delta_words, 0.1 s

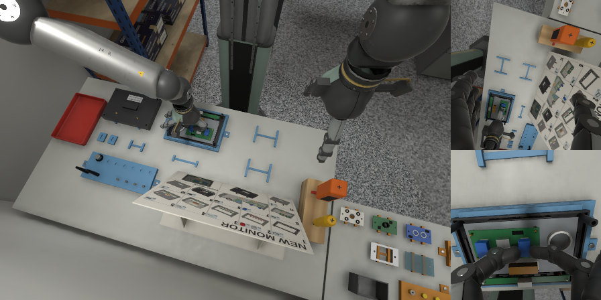R -140 746 364, 0 100 -1, -97 1 25, 10, tips 0 -16 129, 23 104 128, 0 12 130, -23 104 128. L 191 418 216, 1 100 1, -8 1 -100, 126, tips 0 76 145, 23 -74 147, 0 -74 147, -23 -74 147. Base. Camera 789, -2 94 35, 100 2 0

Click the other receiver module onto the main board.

R down 3 close 10t500505497i500500499m500493497r500500500 L right 0 tipaway 0 B500500500
